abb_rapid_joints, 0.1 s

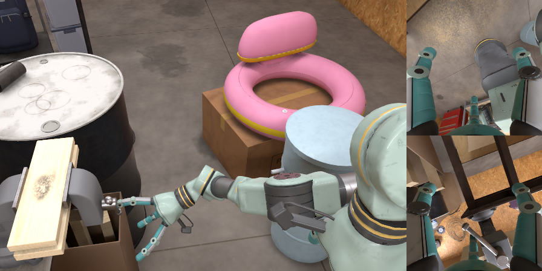R joints 94 -8 127 77 132 74 5, 750 -352 832, 89 15 -43, 23 66 71, 142, tips 0 -82 147, 71 41 147, -75 40 145. L joints 139 12 -103 69 -94 134 -82, 450 55 1207, 0 0 -100, 0 -100 0, 142, tips 0 82 147, 71 -41 147, -71 -41 147. Torso joints 256. Camera 649 237 1648, -12 -75 -65, -99 16 -1
T_ROB_R: MoveAbsJ [93.6,-7.7,126.6,76.8,131.9,74.3,4.6], vmax, fine, tool0;
T_ROB_R: g_MoveTo 142.1;
T_ROB_R: Set_thumb [0.0,-82.1,146.5];
T_ROB_R: Set_index [70.7,40.8,146.7];
T_ROB_R: Set_middle [-75.0,40.4,145.0];
T_ROB_L: MoveAbsJ [138.8,12.1,-103.2,68.9,-94.3,133.6,-82.0], vmax, fine, tool0;
T_ROB_L: g_MoveTo 142.1;
T_ROB_L: Set_thumb [0.0,82.0,146.6];
T_ROB_L: Set_index [71.1,-41.0,146.5];
T_ROB_L: Set_middle [-71.1,-41.0,146.5];
Set_torso [256.4];

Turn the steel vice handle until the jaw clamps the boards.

T_ROB_R: MoveAbsJ [93.5,-8.0,126.7,76.7,132.2,74.0,4.6], vmax, fine, tool0;
T_ROB_R: Set_thumb [0.0,-81.8,146.7];
T_ROB_R: Set_index [70.7,40.8,146.8];
T_ROB_R: Set_middle [-69.7,37.3,147.5];
